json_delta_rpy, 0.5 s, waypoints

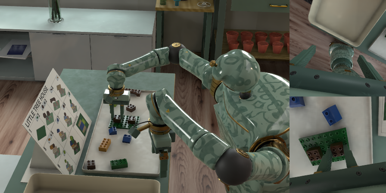R 515 -454 829, 0 0 -100, 96 -28 0, 30. L 462 164 1059, 0 0 -100, 0 -100 0, 110. Base. Camera 720 1307 2002, -16 -84 -52, -98 18 1

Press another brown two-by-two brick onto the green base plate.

{"right": {"position": {"x": -0.2, "y": 0.3, "z": -6.3}, "rotation": {"roll": 0.1, "pitch": 0.2, "yaw": 0.0}, "grip": 0.00}, "left": {"position": {"x": 0.8, "y": -0.5, "z": -0.4}}, "base": {"forward": -0.1, "left": 0.2, "turn_left": 0.0}}
